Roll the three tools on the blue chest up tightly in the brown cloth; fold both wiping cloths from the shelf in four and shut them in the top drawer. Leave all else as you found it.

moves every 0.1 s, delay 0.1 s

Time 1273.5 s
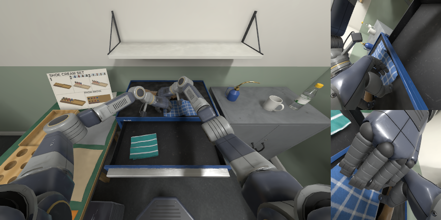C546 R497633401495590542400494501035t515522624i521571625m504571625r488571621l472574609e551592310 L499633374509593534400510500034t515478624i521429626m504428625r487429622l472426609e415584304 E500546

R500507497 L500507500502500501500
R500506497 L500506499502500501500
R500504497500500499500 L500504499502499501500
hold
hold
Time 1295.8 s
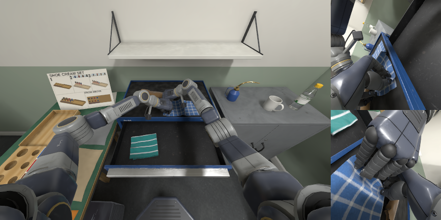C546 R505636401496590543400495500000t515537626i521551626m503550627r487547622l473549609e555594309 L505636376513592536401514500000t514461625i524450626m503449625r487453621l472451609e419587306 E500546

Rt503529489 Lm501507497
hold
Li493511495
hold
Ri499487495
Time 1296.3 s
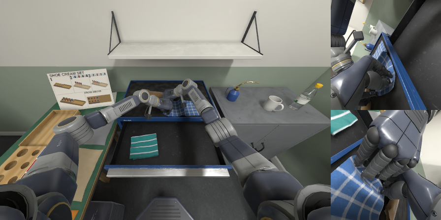C546 R505636401496590542400495500000t515537626i521551626m502550627r487547622l473549609e555594309 L505636376513592536401514500000t512459625i523451625m503449626r487453621l472451609e419587306 E500546

Li498513494
hold
Rt502530489
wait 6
L500499499
L500498499
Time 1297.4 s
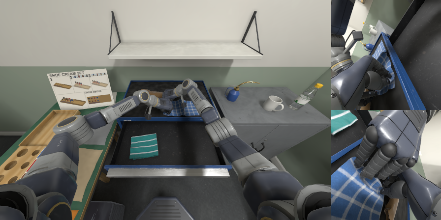C546 R505636401496590543400495500000t515538626i522551626m502551628r487547622l473549609e555594309 L505636376513592536401514500000t511459624i522451625m503448626r487453621l472451609e419587306 E500546

L500496499
L500495499
hold
hold
hold
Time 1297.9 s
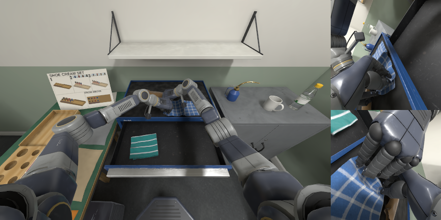C546 R505636401496590543400495500000t515538626i522551626m502551628r487547622l473549609e555594309 L505635376513592536401513500000t511459625i523451625m503448626r487453621l472451609e419586306 E500546

L500498499t506480492i497510496m501506497r500498500l500498500
Lt504495497i499498500m501496499r500489501l498491501
L500497499500500501500t504511500i499485502m501489499r499480501l499480501
L499496499500500502500t504517500i500482501m500484499r499480500l500479500
L499495499500500502500t503520501i499481500m500486500r501487499
L499495499500500502500t500511500i500490498m500491500r501493499l502494499
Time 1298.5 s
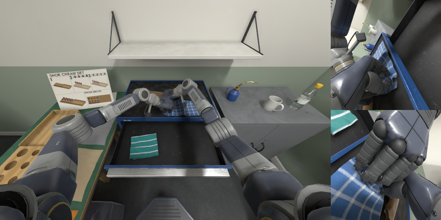C546 R505636401496590543400495500000t515538626i522551626m502551628r487547622l473549609e555594309 L505633376511593536401511500025t515474624i521433627m504433625r486432622l472430610e419584306 E500546

L499496499500500503500t500503500i500496499r501497500l501497499
L498496499
L499497499500500501500l500499500
L499498499500500501500
hold
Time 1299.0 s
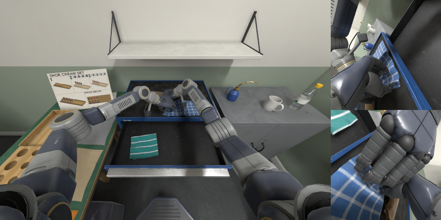C546 R505636401496590543400495500000t515538626i522551626m502551628r487547622l473549609e555594309 L504632376508593536400508500032t515477624i521429626m504429625r487429622l473427609e419582307 E500546

hold
L501501499
L501503500
L501505500501500501500
L501506501
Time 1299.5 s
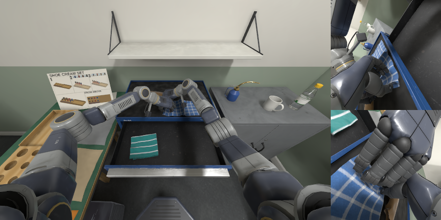C546 R505636401496590543400495500000t515538626i522551626m502551628r487547622l473549609e555594309 L504633376507593536400507500032t515477624i521429626m504429625r487429622l473427609e419582307 E500546

L501507501501500501500
L501507500
L501506500
L501504500
L500501499501500500500
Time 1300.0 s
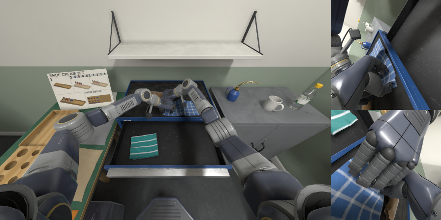C546 R505636401496590543400495500000t515538626i522551626m502551628r487547622l473549609e555594309 L504636377506593537400507500032t515477624i521430626m504429625r487429622l473427609e420584307 E500546

L500500499
hold
hold
L501501499500500499500t500496500i500505500m500504500r500504500l500504500
L502501499500500498500t500495500i500506500r500505500
L503501499500500497500i500506500m500504500r500505500l500505500
